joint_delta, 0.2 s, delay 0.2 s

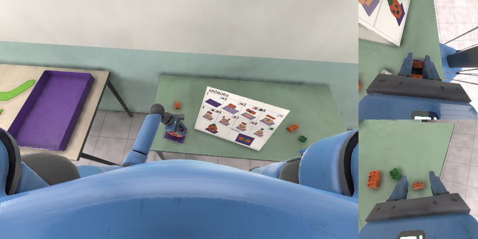R joints 74 9 69 12 -27 165, 255 -760 60, 30 -73 -62, -92 -39 0, 56. L joints -17 0 91 39 -92 90, 377 -23 88, -20 -60 -78, -95 32 0, 30. Torso joints 728. Base. Camera 90 0 891, 41 0 -91, 0 -100 0

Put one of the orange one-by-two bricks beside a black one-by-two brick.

L509498485509509487470 B500500500
